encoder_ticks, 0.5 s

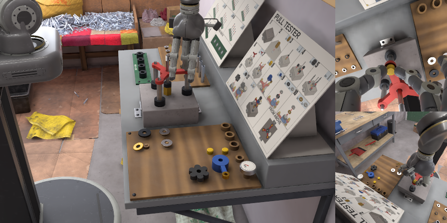R joints -24 32 -40 108 11 58 75, 575 -64 179, 0 -1 -100, -50 -87 1, 13, tips 0 -20 175, 30 99 174, 0 16 177, -30 99 174. Torso joints 778. Camera 220 -1124 716, 22 81 -55, 97 -26 0
1776,2415,1598,3276,2175,2704,2906,13,0,-20,175,30,99,174,0,16,177,-30,99,174,778

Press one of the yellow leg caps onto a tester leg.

1784,2430,1608,3278,2193,2686,2903,1,0,4,165,30,96,175,0,-18,159,-30,95,176,777
